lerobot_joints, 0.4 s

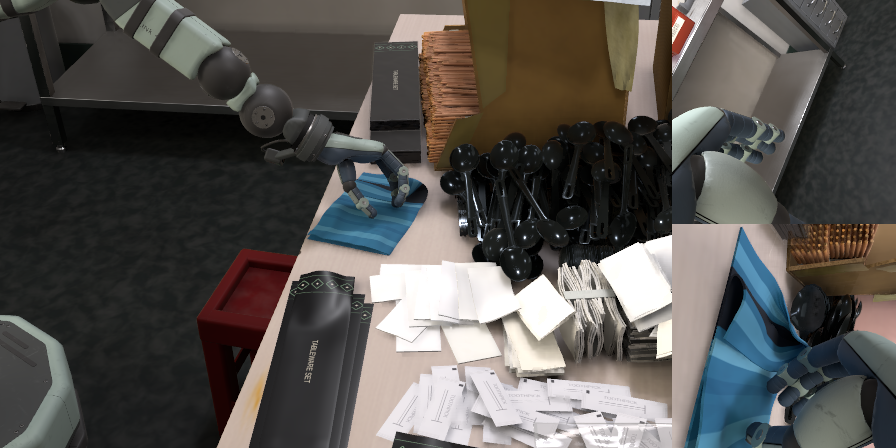R joints 119 48 -43 65 -8 13 -30, 386 -806 14, -16 -60 -78, 90 -42 14, 24, tips 12 21 104, 17 58 106, 3 58 106, -11 59 102. L joints 142 -5 47 89 46 -15 5, 552 -15 171, 0 0 -100, -100 0 0, 81, tips 13 10 103, 18 -89 104, 3 -89 105, -11 -90 102. Torso joints 574. Camera -459 -1480 725, 61 55 -56, 63 -77 -7
{"right_j1.pos": 118.9, "right_j2.pos": 47.6, "right_j3.pos": -42.5, "right_j4.pos": 64.6, "right_j5.pos": -8.4, "right_j6.pos": 12.6, "right_j7.pos": -30.3, "right_grip.pos": 30, "right_thumb_x.pos": 12.2, "right_thumb_y.pos": 21.1, "right_thumb_z.pos": 104.4, "right_index_x.pos": 17.5, "right_index_y.pos": 58.0, "right_index_z.pos": 105.6, "right_middle_x.pos": 3.2, "right_middle_y.pos": 57.9, "right_middle_z.pos": 105.5, "right_ring_x.pos": -10.6, "right_ring_y.pos": 58.6, "right_ring_z.pos": 102.3, "left_j1.pos": 141.9, "left_j2.pos": -5.2, "left_j3.pos": 46.9, "left_j4.pos": 89.3, "left_j5.pos": 45.7, "left_j6.pos": -15.2, "left_j7.pos": 4.9, "left_grip.pos": 100, "left_thumb_x.pos": 12.6, "left_thumb_y.pos": 10.3, "left_thumb_z.pos": 103.3, "left_index_x.pos": 17.8, "left_index_y.pos": -89.0, "left_index_z.pos": 104.3, "left_middle_x.pos": 3.4, "left_middle_y.pos": -89.5, "left_middle_z.pos": 105.3, "left_ring_x.pos": -10.6, "left_ring_y.pos": -90.1, "left_ring_z.pos": 102.1, "t1.pos": 573.7}

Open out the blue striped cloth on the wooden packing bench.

{"right_j1.pos": 117.5, "right_j2.pos": 47.9, "right_j3.pos": -41.8, "right_j4.pos": 62.9, "right_j5.pos": -8.6, "right_j6.pos": 11.7, "right_j7.pos": -30.5, "right_grip.pos": 51, "right_thumb_x.pos": 12.7, "right_thumb_y.pos": 10.1, "right_thumb_z.pos": 104.4, "right_index_x.pos": 17.5, "right_index_y.pos": 67.7, "right_index_z.pos": 105.6, "right_middle_x.pos": 3.2, "right_middle_y.pos": 67.6, "right_middle_z.pos": 105.6, "right_ring_x.pos": -10.6, "right_ring_y.pos": 67.8, "right_ring_z.pos": 102.3, "left_j1.pos": 141.9, "left_j2.pos": -5.2, "left_j3.pos": 46.9, "left_j4.pos": 89.3, "left_j5.pos": 45.7, "left_j6.pos": -15.2, "left_j7.pos": 4.9, "left_grip.pos": 100, "left_thumb_x.pos": 12.6, "left_thumb_y.pos": 10.3, "left_thumb_z.pos": 103.3, "left_index_x.pos": 17.8, "left_index_y.pos": -89.0, "left_index_z.pos": 104.3, "left_middle_x.pos": 3.4, "left_middle_y.pos": -89.5, "left_middle_z.pos": 105.3, "left_ring_x.pos": -10.6, "left_ring_y.pos": -90.1, "left_ring_z.pos": 102.1, "t1.pos": 573.8}
